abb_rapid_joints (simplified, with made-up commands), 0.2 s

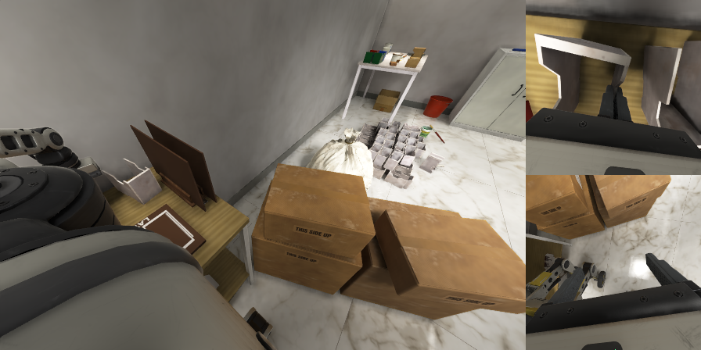R joints 114 114 -85 140 -78 92 -172, 267 -363 289, 37 14 -92, 36 -93 0, 110. L joints 81 117 -114 66 108 -64 25, 61 723 75, 0 0 -100, 99 -15 0, 3. Torso joints 363. Base. Head 38 43. Camera 105 51 521, 58 45 -68, 62 -79 0
T_ROB_R: MoveAbsJ [113.8,114.1,-84.6,140.4,-77.7,91.7,-172.4], v10, fine, tool0;
T_ROB_R: g_MoveTo 110.0;
T_ROB_L: MoveAbsJ [81.1,116.8,-113.6,65.5,108.5,-63.5,24.8], v10, fine, tool0;
T_ROB_L: g_MoveTo 3.2;
Set_torso [363.0];
Set_base [0.0,0.0,0.0];
Set_head [38.1,43.0];

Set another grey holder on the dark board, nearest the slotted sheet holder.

T_ROB_R: MoveAbsJ [113.8,114.3,-84.7,140.4,-77.7,91.6,-172.7], v10, fine, tool0;
T_ROB_L: MoveAbsJ [78.8,118.5,-109.4,68.2,107.4,-65.3,26.2], v100, fine, tool0;
T_ROB_L: g_MoveTo 0.3;
